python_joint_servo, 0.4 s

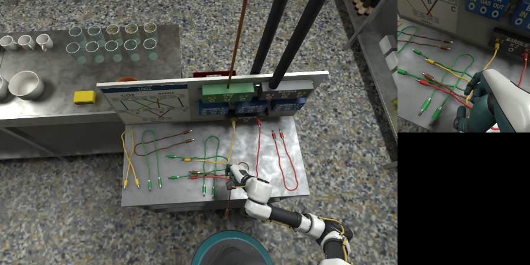R joints -17 35 129 14 -78 81, 376 -333 957, 20 37 -91, 64 -75 -17, 12, tips 17 28 106, 17 67 108, 7 43 74, -10 40 66, -21 39 59. Torso joints 444. Base. Camera 354 -118 2003, 22 -28 -93, -80 -60 -1
arm.servo_j([-0.292, 0.616, 2.249, 0.248, -1.365, 1.409])
arm.gripper.move(0.012)
arm.move_thumb(0.017, 0.028, 0.106)
arm.move_index(0.017, 0.067, 0.108)
arm.move_middle(0.007, 0.043, 0.074)
arm.move_ring(-0.010, 0.040, 0.066)
arm.move_little(-0.021, 0.039, 0.059)
torso.move(0.444)
base.move(0.000, 0.000, 0.000)

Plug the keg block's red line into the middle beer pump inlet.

arm.servo_j([-0.259, 0.576, 2.242, 0.238, -1.399, 1.362])
arm.move_index(0.018, 0.067, 0.108)
base.move(0.034, 0.030, -0.055)
